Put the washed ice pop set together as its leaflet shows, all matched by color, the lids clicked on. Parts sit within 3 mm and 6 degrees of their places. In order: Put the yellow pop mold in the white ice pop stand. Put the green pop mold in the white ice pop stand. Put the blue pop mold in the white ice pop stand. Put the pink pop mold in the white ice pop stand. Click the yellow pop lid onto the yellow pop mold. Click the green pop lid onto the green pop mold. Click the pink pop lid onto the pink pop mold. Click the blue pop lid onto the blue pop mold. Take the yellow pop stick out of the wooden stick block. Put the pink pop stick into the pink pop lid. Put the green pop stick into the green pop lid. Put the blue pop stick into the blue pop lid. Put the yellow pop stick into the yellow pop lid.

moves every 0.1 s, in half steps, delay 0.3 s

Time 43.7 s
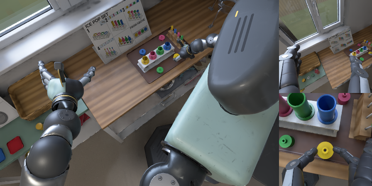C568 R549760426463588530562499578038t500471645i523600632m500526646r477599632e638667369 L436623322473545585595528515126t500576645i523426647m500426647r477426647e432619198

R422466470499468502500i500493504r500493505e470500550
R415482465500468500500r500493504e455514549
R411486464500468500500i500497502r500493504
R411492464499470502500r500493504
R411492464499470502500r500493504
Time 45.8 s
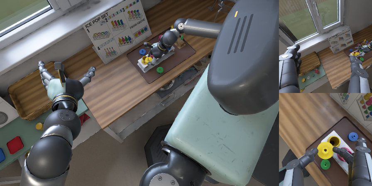C568 R500745412452588503504499600037t500472644i523586642m500526646r477579645e607676392 L436623322473545585595528515126t500576645i523426647m500426647r477426647e432619198

R495522509
R502518501
R503516497
R503518497
R501518498
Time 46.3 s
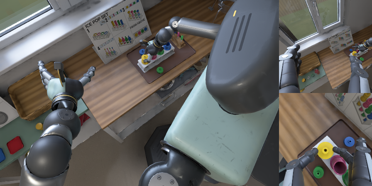C568 R495750418452588502504500600037t500472644i523586642m500526646r477579645e601678392 L436623322473545585595528515126t500576645i523426647m500426647r477426647e432619198

R503522497
R504524498
hold
hold
hold
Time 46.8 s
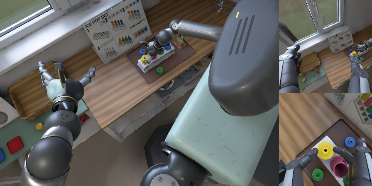C568 R495752418451587503504499600037t500472644i523586642m500526646r477579645e601679391 L436623321473545585595528515126t500576645i523426647m500426647r477426647e432619198

R504510498t500525491i500502499m500461483
R505500497t500509498i500501500m500485497
R504500498t500499500m500500501
Ri500499500
Rt500499500m500500499
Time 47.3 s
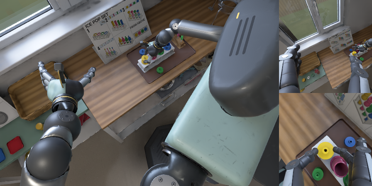C568 R495752418452588503504499600037t500472644i523587641m500527646r477579645e601679392 L436623322473545585595528515126t500576645i523426647m500426647r477426647e432620198

Rm500500499
Rt500498500i500504498m500502499r500502499
R501496498t500493500i500506496m500507500r500509495
R500480500t500487500i500512493m500512500r500514492
R501464498502502501500t500486500i500516489m500513500r500514492
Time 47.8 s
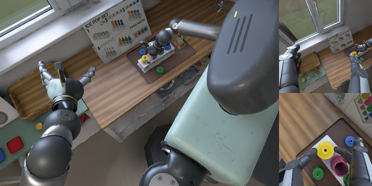C568 R496752418452588503504499600043t500469644i523582644m500530646r477580645e601679392 L436623322473545585595528515126t500576645i523426647m500426647r477426647e432619198

R509464495500508500500t500490501i500514490r500512491
R520474488500516500500i500508494r500508494
R532486483500524500500i500504497
R543496476500530500500i500504497r500505496e546494478
R549498475500534500500r500504496e549492475
